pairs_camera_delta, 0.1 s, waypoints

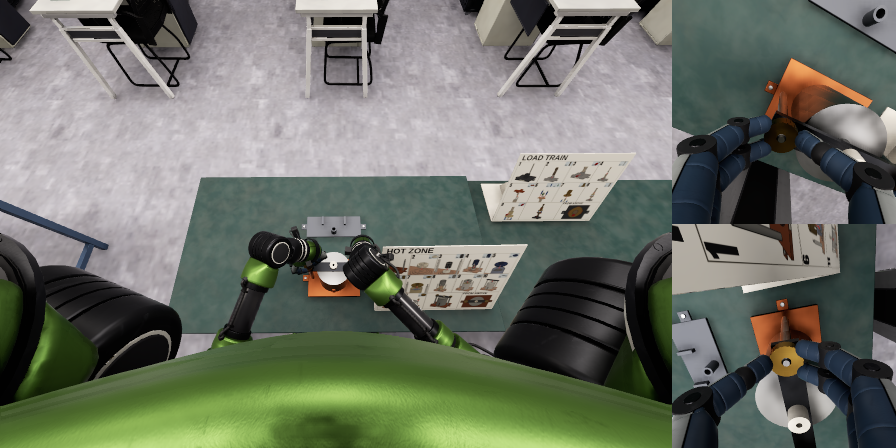R 70 123 795, 0 41 91, -9 91 -41, 20, tips 0 -19 143, 12 19 145, -12 18 146. L -83 127 795, 0 41 91, 94 -32 15, 20, tips 0 18 144, 12 -19 146, -12 -18 146. Base. Head 0 66. Camera 968, 0 -41 -91

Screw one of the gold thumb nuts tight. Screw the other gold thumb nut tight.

R: position x=+0 y=+1 z=+0 rotation rx=-0.1 ry=+2.1 rz=+4.1 grip=-14 thumb thumb_x=+0 thumb_y=+17 thumb_z=-7 index index_x=+0 index_y=-15 index_z=-6 middle middle_x=+0 middle_y=-18 middle_z=-7 | L: position x=+0 y=-2 z=+0 rotation rx=+0.0 ry=+0.1 rz=+0.0 grip=-15 thumb thumb_x=+0 thumb_y=-20 thumb_z=-9 index index_x=+0 index_y=+20 index_z=-8 middle middle_x=+0 middle_y=+16 middle_z=-6 | base forward=+0 left=+0 turn_left=+0.0 | head pan=+0.4 tilt=-0.1
